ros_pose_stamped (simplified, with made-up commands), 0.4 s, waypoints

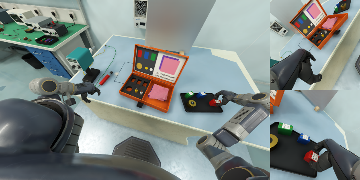R 542 -440 60, 0 0 -100, 99 10 0, 25, tips 15 24 124, 24 65 125, 7 65 125, -9 40 59, -21 39 54. L 299 338 143, 0 0 -100, -90 43 0, 33, tips 15 -14 124, 15 -80 126, 7 -44 74, -10 -40 66, -22 -39 59. Base. Camera 101 20 616, 55 16 -82, 28 -96 0
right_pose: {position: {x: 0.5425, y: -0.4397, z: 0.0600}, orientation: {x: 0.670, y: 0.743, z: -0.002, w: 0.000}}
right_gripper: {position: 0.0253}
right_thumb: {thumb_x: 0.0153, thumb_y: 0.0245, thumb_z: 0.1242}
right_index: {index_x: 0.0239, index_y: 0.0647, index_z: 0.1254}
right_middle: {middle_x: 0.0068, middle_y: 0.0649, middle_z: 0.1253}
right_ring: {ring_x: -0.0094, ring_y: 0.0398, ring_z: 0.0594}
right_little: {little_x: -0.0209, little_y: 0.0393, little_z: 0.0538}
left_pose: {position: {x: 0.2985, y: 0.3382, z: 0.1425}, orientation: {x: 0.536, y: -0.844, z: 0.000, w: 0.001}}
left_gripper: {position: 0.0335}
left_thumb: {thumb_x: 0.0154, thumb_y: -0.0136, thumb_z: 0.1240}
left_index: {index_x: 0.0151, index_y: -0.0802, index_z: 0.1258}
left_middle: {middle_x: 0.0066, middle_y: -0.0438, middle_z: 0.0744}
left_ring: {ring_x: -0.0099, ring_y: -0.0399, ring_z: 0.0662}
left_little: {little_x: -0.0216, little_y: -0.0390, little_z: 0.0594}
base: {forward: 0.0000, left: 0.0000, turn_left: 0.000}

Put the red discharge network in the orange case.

right_pose: {position: {x: 0.5475, y: -0.3869, z: 0.1157}, orientation: {x: 0.627, y: 0.779, z: 0.002, w: 0.004}}
right_gripper: {position: 0.0106}
right_thumb: {thumb_x: 0.0168, thumb_y: 0.0393, thumb_z: 0.1207}
right_index: {index_x: 0.0229, index_y: 0.0579, index_z: 0.1235}
right_middle: {middle_x: 0.0064, middle_y: 0.0583, middle_z: 0.1229}
right_ring: {ring_x: -0.0104, ring_y: 0.0416, ring_z: 0.0568}
right_little: {little_x: -0.0208, little_y: 0.0403, little_z: 0.0524}
left_pose: {position: {x: 0.2983, y: 0.3386, z: 0.1425}, orientation: {x: 0.536, y: -0.844, z: 0.000, w: 0.001}}
left_gripper: {position: 0.0337}
left_thumb: {thumb_x: 0.0153, thumb_y: -0.0138, thumb_z: 0.1240}
left_middle: {middle_x: 0.0066, middle_y: -0.0431, middle_z: 0.0737}
left_ring: {ring_x: -0.0099, ring_y: -0.0398, ring_z: 0.0663}
left_little: {little_x: -0.0214, little_y: -0.0390, little_z: 0.0595}
base: {forward: 0.0000, left: -0.0001, turn_left: 0.000}
